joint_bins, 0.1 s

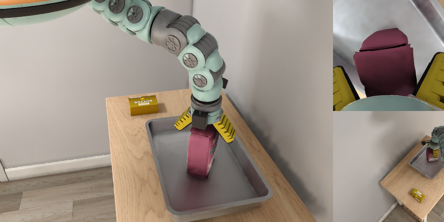R joints 89 15 24 6 41 -27 -100, 13 -339 1019, 11 -8 -99, -57 -82 0, 87. Torso joints 885. Camera -527 -122 1486, 80 -18 -57, -21 -98 1

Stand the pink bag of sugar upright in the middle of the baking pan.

127 128 129 129 129 127 129 255 128
